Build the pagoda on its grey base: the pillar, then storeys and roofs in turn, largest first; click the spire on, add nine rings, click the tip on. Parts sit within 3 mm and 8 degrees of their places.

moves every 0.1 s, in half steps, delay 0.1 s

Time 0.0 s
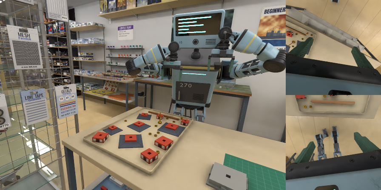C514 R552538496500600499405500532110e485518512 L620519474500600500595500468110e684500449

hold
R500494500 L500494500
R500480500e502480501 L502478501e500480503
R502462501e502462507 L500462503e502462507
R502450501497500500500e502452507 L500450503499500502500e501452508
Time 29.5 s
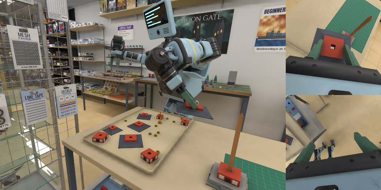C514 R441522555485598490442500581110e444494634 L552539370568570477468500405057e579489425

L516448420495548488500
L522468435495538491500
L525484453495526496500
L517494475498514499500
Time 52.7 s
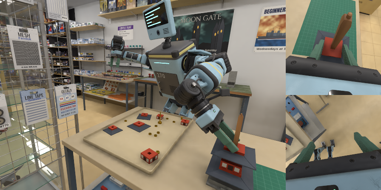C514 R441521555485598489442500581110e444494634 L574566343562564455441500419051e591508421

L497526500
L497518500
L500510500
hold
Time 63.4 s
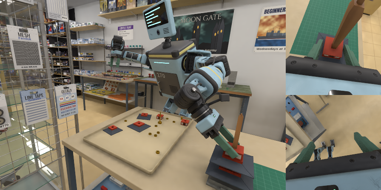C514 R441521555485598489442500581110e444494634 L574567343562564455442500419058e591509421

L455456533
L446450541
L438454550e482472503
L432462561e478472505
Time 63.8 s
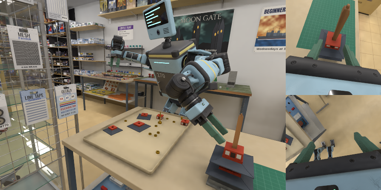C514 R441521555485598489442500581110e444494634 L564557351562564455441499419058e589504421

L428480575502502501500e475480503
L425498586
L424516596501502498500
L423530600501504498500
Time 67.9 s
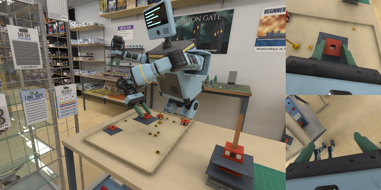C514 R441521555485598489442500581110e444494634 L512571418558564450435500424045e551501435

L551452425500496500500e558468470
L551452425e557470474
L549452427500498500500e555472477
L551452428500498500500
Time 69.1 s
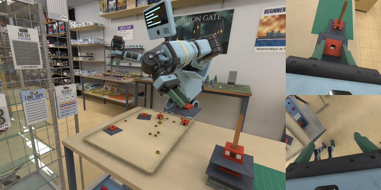C514 R441522555485598489442500581110e444494634 L545539369561564454440501420045e581487425

L552460434497498500500
L548472444
L541484456e522512495
L529494474
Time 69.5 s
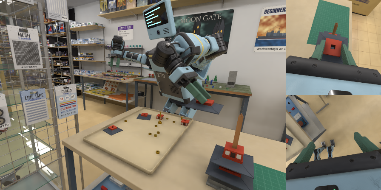C514 R441521555485598489442500581110e444494634 L556531355562564455441500419045e586487424

L513498490
L501496498500500500500
hold
hold
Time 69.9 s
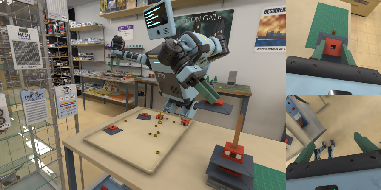C514 R441521555485598489442500581110e444494634 L559531353562564455441500419045e587488424

L514502489
L532500477
L542500470
L547498468e523514493
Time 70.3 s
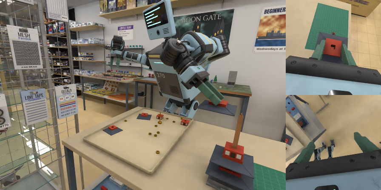C514 R441521555485598489442500581110e444494634 L563531350562564455441500419045e590489424

L547500468
L545502470
L531508478
L513516490
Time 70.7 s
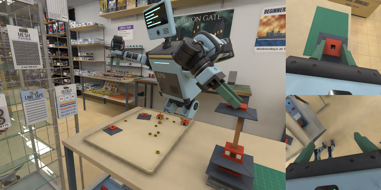C514 R441521555485598489442500581110e444494634 L573531343562564455441500419045e594491423

L504520498
L501520498
L500512500
L500504500
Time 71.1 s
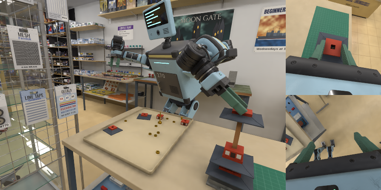C514 R441521555485598489442500581110e444494634 L574535342562564455441500419045e594493422

hold
hold
L500518500
L500538500
L500556500
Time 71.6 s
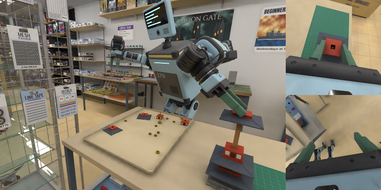C514 R441521555485598489442500581110e444494634 L574538342562564455441500419045e594495422

L499566502
L499568502
L499562502500498500500
L500548500
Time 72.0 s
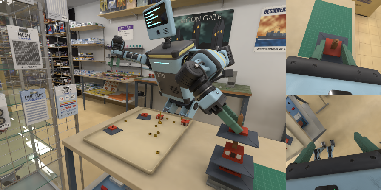C514 R441521555485598489442500581110e444494634 L574552343562564455441500419045e592501421

L500534500
L500524500
L500518500
hold
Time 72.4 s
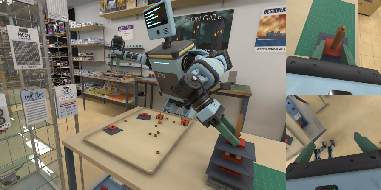C514 R441521555485598489442500581110e444494634 L574559343562564455442500419045e591504421

hold
hold
L500504500500500500511
hold
L500502500
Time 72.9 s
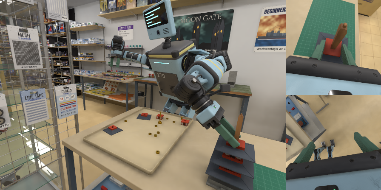C514 R441521555485598489442500581110e444494634 L574560343563564455442500419055e591504421

hold
L492492506
L480480518
L474478541
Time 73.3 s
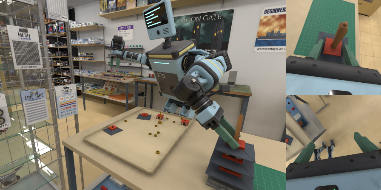C514 R441521555485598489442500581110e444494634 L573559344563564455442500419056e591503421

L477488569
L485502588500498500500
L494514599500496500500
L499522602501494498500
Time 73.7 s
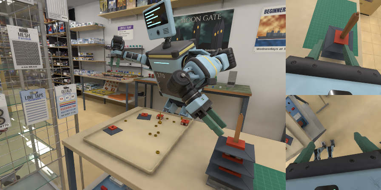C514 R441521555485598489442500581110e444494634 L568557359563564455442499419056e600501421

L501524604
L501524604502494501500
L503524603502494501500e517504501
L503524603501494498500
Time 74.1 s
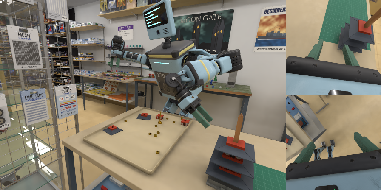C514 R441521555485598489442500581110e444494634 L568562382564564457445499417056e606502422

L501524604
L501526604502496501500e496506499
L501526604502494501500e486498499
L501524604501494498500e471494497
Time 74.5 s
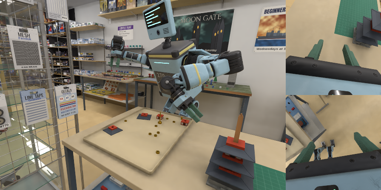C514 R441521555485598490442500581110e444494634 L569568404565564459447499415056e605503422

L501524604501494498500e460498498
L501524604e457506499
L501524604502496501500e457512499
L502530602503494500500e449518499
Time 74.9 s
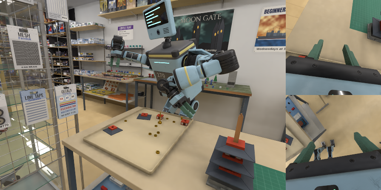C514 R441521555485598489442500581110e444494634 L569572427566564460449499414056e596504421

L500534595e432510504
L499538574501496498500e432510507
L500542544500496500500e458518504
L501536521
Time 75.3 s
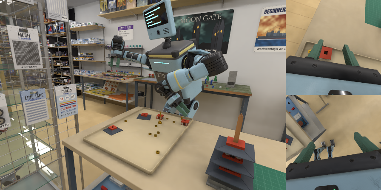C514 R441521555485598489442500581110e444494634 L569580444567564462451500413056e583507422

L502518507
L500504503
hold
hold
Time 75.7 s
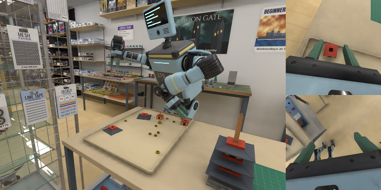C514 R441521555485598489442500581110e444494634 L569583446567564463452500412056e582509422

L502520501
L502538501
L503544500
L500538500
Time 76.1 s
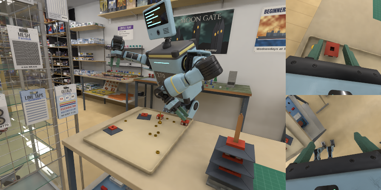C514 R441521555485598489442500581110e444494634 L569589446567564463452500412056e581513423

L500522500
L500508500
hold
hold
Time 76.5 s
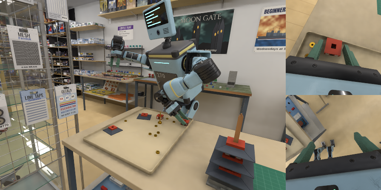C514 R441521555485598489442500581110e444494634 L569593446567564463452500412056e580514423

L500500500500500500460
L500500500500500500460
L500500500500500500460
L500500500500500500490
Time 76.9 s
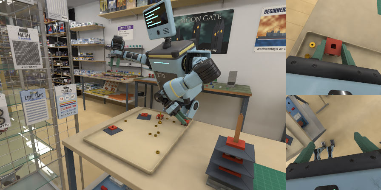C514 R441521555485598489442500581110e444494634 L569593446567564463452500412041e580514423

L500496500500500500490
L500476497500500500490
L498454490
L494440467500502500500e532456493
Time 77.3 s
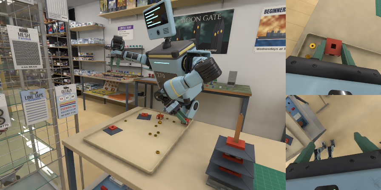C514 R441521555485598489442500581110e444494634 L569588445567564463452500412041e582511422

L492436440e545450493
L490438420501502498500e551452495
L488444410501504498500
L489446406
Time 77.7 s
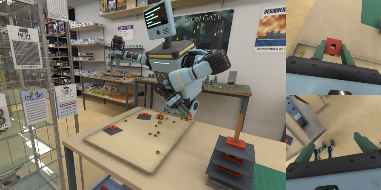C514 R441521555485598489442500581110e444494634 L567574429567564463450501413041e592502421

L489446406497504500500
L488446405497506500500
L486448406
L488448405500504500500
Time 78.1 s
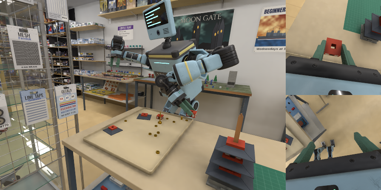C514 R441521555485598489442500581110e444494634 L564563408566564461448500414041e599497422

L488446405500506500500e505476504
L488446405e499474504
L486448406497504500500e489478504
L486448406497506500500
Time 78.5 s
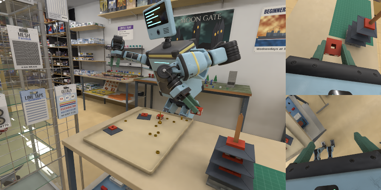C514 R441522555485598490442500581110e444494634 L562551388565565459446501416041e599492423

L486446403
L486446403498504499500
L486448406498506499500
L492452408
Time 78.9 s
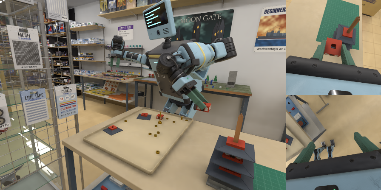C514 R441521555485598489442500581110e444494634 L559539367564564457444501417041e593489423

L501458413499504502500
L513472430499504502500e476492504
L521484452497504500500e494496501
L513492475
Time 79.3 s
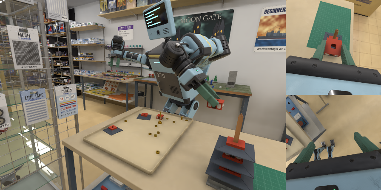C514 R441521555485598489442500581110e444494634 L562532352562565456442500419041e589488424

hold
hold
hold
hold
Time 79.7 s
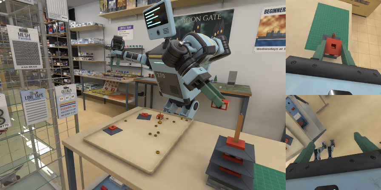C514 R441521555485598489442500581110e444494634 L562532351562564455441500419041e589489424

hold
L517502488
L536502475e519512495
L548502467e525516495
L549502465
